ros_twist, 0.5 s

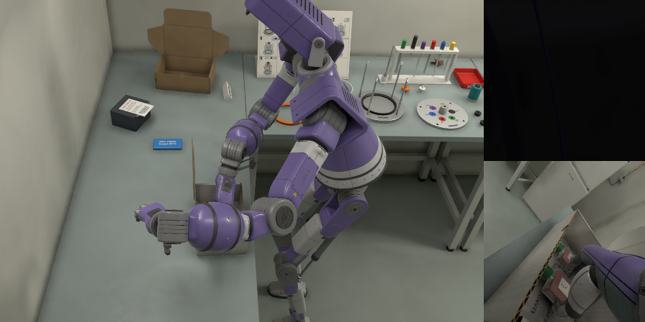R 335 157 823, 34 1 -94, -3 100 0, 42, tips 15 18 124, 21 75 125, 4 75 125, -12 74 122. L 490 444 1063, 9 -16 -98, -50 85 -19, 96, tips 15 12 123, 21 -104 125, 4 -106 125, -13 -107 122. Base. Camera 336 1347 2137, -4 -74 -67, -100 2 4

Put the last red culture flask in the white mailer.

right_twist: {linear: {x: 0.000, y: 0.000, z: 0.000}, angular: {x: 0.00, y: 0.00, z: 0.00}}
right_gripper: {position: 0.051}
right_thumb: {thumb_x: 0.000, thumb_y: -0.023, thumb_z: 0.002}
right_index: {index_x: 0.000, index_y: 0.019, index_z: 0.001}
right_middle: {middle_x: -0.001, middle_y: 0.016, middle_z: 0.001}
right_ring: {ring_x: 0.000, ring_y: 0.015, ring_z: 0.001}
left_twist: {linear: {x: 0.000, y: 0.000, z: 0.000}, angular: {x: 0.00, y: 0.00, z: 0.00}}
left_gripper: {position: 0.096}
left_thumb: {thumb_x: 0.000, thumb_y: 0.000, thumb_z: 0.000}
left_index: {index_x: 0.000, index_y: 0.000, index_z: 0.000}
left_middle: {middle_x: 0.000, middle_y: 0.000, middle_z: 0.000}
left_ring: {ring_x: 0.000, ring_y: 0.000, ring_z: 0.000}
cmd_vel: {linear: {x: 0.000, y: 0.000}, angular: {z: 0.000}}
